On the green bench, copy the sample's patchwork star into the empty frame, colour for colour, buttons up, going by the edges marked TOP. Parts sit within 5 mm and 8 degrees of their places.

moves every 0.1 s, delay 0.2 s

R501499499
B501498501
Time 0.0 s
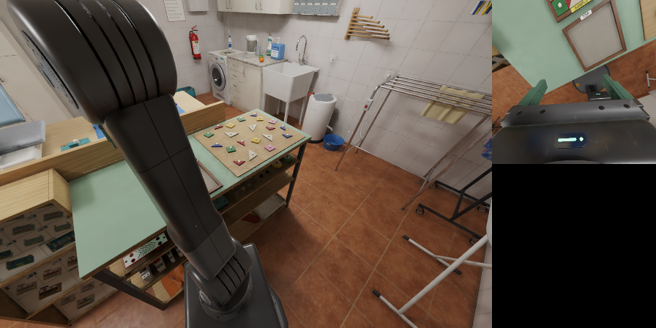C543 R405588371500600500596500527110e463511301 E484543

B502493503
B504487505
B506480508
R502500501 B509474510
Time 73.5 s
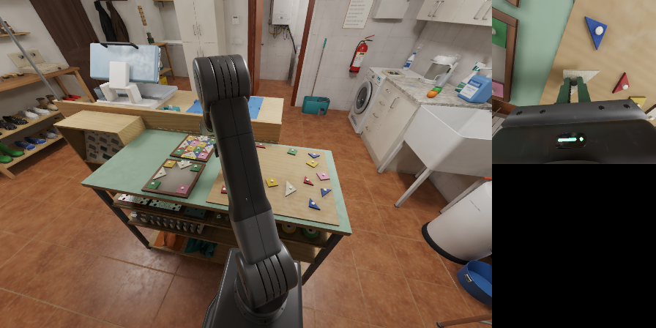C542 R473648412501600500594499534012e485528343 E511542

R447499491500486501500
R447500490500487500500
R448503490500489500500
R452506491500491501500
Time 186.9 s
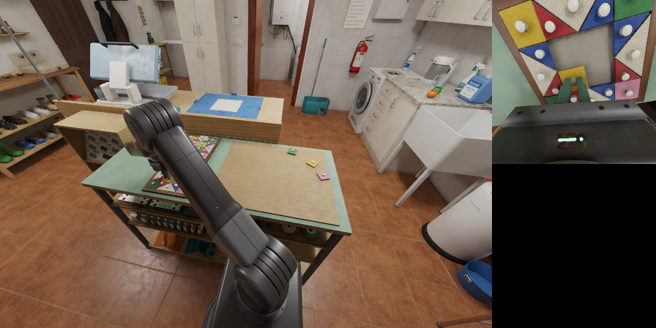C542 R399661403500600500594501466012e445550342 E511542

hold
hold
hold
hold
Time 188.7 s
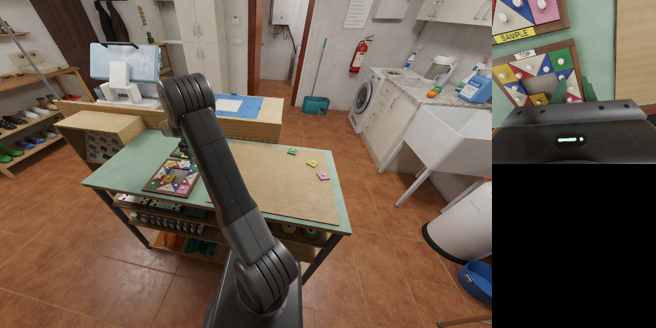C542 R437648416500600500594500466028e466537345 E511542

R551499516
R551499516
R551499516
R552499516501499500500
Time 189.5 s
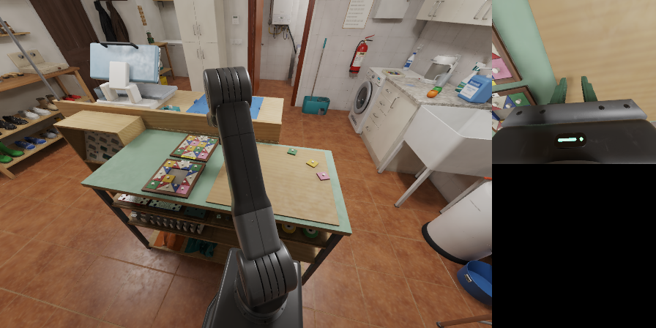C542 R482648430499600500595501468028e487536354 E511542

R552500515
R552499515
R551499516
R551500515500499500500
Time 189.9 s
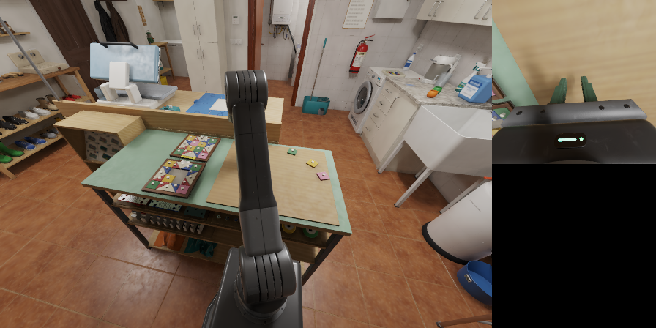C542 R505648437500600500595500469028e498538359 E511542

R552499515
R552499516
R551499516
R551500515500499499500
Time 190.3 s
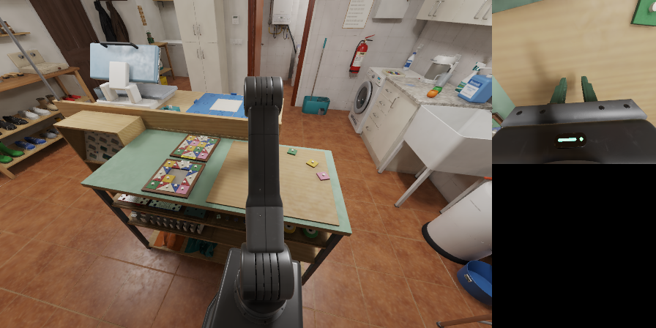C542 R530648446499600500595501470028e512545366 E511542

R551499515
R551500516
R550501516501500500500
R547504514
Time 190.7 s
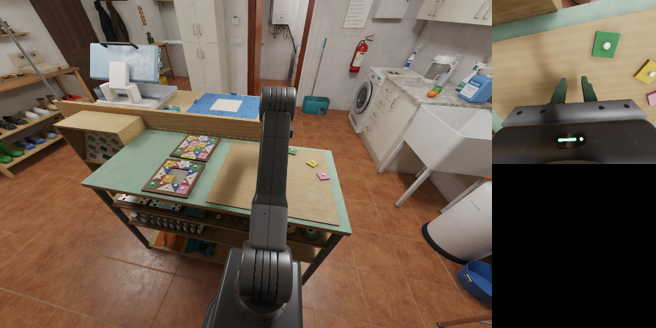C542 R550648452500600499596500471028e521552371 E511542

R535510510
R521514506
R509509503
hold
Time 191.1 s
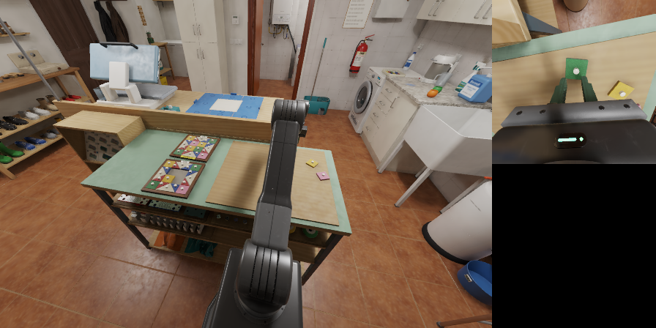C542 R569653458499600500596501471028e532565377 E511542

hold
hold
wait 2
R499499499
hold
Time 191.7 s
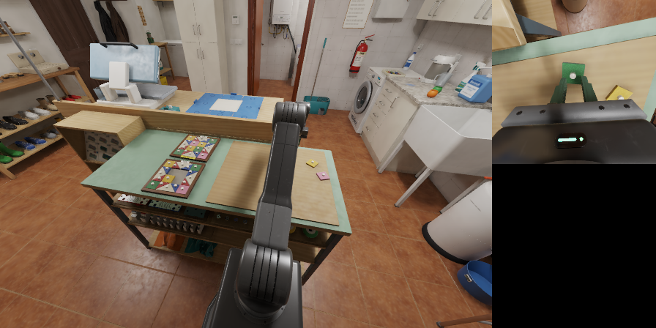C542 R569653458500600500596500471028e532566377 E511542

R499499499
hold
R499499499
hold
R499501499
R499505500
R499509500
R499512500
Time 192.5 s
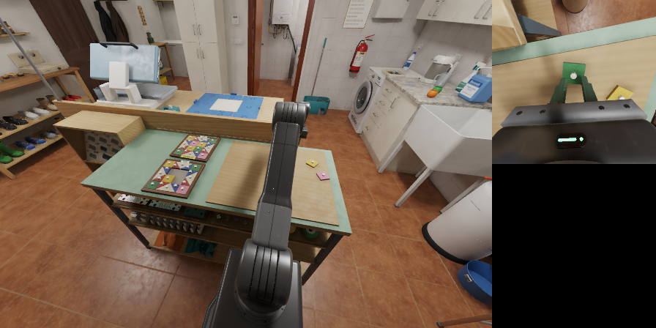C542 R569654458500600500596500471028e532566377 E511542

R499512499
R500510499
R500506500
hold
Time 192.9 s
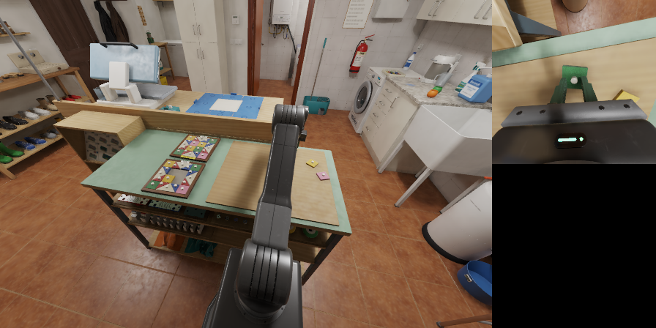C542 R569659458500600500596500471028e532568379 E511542

R499500499
hold
hold
R500499499500499500472
hold
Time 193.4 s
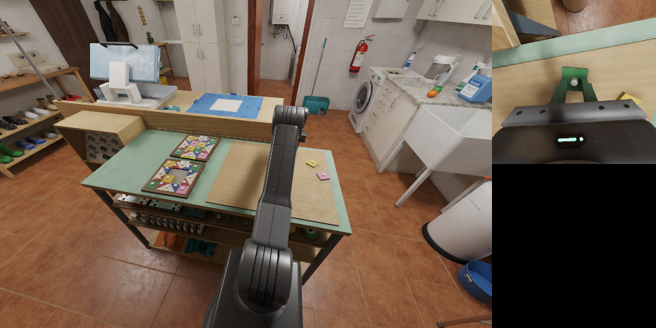C542 R569661458500600500596500471028e533569379 E511542

R500499499500500500500
hold
hold
hold
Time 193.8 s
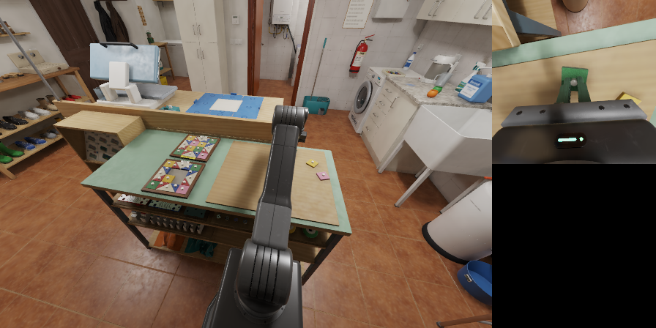C542 R569661458500600500596500471012e533569379 E511542

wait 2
R498487498
R494475497
R480470492
R465475486500499500500
R455483483500498500500
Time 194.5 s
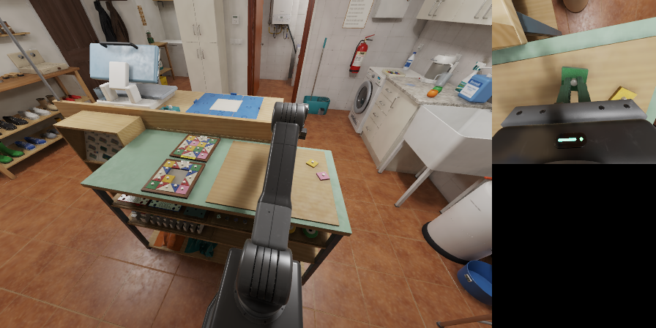C542 R567654457500600500596500471012e532566378 E511542

R451493481499498500500
R450498481499497500500
R449499481500497500500
R449499480500497500500
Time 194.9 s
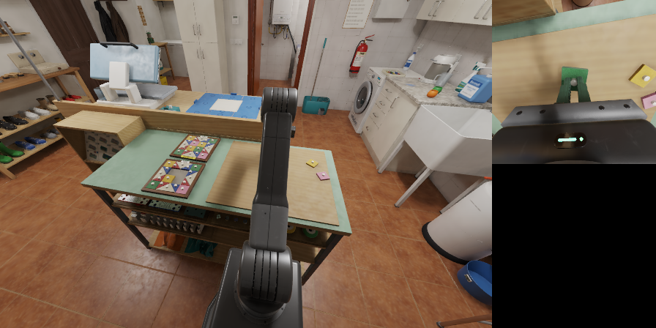C542 R547648450500600500597500474012e522552371 E511542

R449499480500497501500
R450499481500497501500
R450499481500498500500
R450499480500498500500
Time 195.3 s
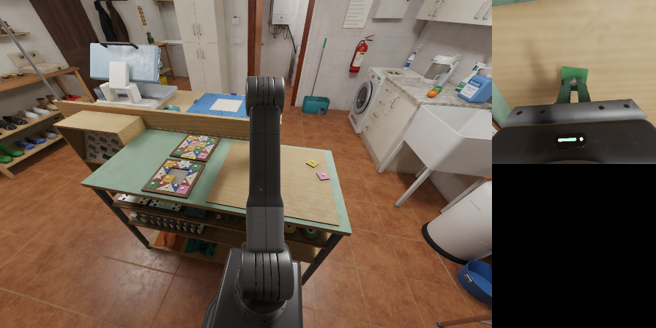C542 R525648442500600500598500479012e510543365 E511542

R449499480500497501500
R450499480500497501500
R450499481500497500500
R450499481500497500500
